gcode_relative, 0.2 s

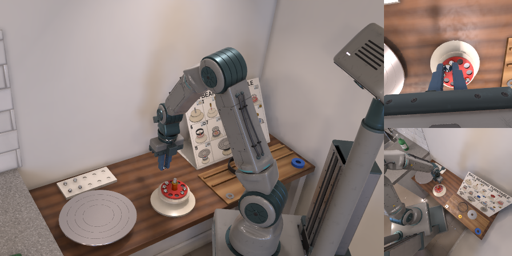R 348 -305 138, 3 -3 -100, -82 -57 0, 15. Base. Camera 326 865 1060, -4 -84 -54, -99 -2 10

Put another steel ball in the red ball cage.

G91 G1 X-43.5 Y5.8 Z-1.9 A0.7 B0.4 C0.1 S12.9
